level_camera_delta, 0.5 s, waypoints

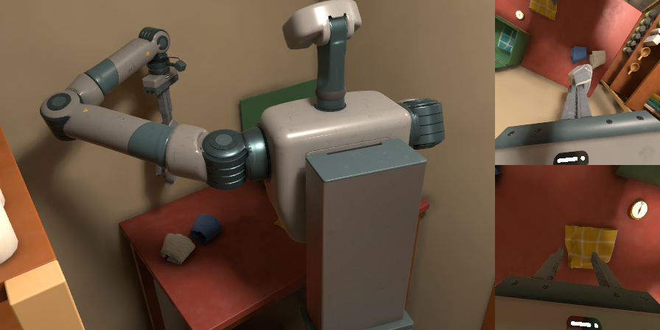R 95 911 1228, 2 100 1, 83 -3 56, 70. L -294 558 1264, -2 100 3, -36 2 -93, 2. Base. Camera 980, -4 50 86, 100 7 0

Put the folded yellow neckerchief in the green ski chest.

R495554495500500500507 L500500500500500500504 B500500500
